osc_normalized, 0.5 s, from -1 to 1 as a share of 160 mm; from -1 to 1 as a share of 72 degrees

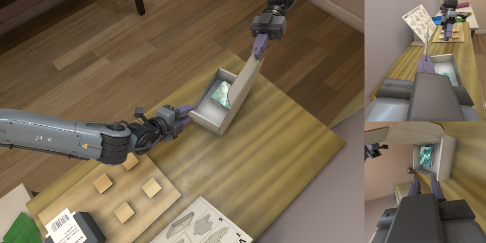R 348 -170 158, 20 83 -52, 22 -56 -80, 28. L 445 77 248, 9 -97 -24, -92 1 -39, 2. Base. Camera 525 -438 814, -25 33 -91, 84 53 -4

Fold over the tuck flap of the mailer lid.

[0.146, -0.139, 0.096, -0.125, -0.317, 0.338, 0.48, -0.189, 0.002, -0.181, -0.001, -0.695, 0.003, 1.00, 0.000, 0.000, 0.000]
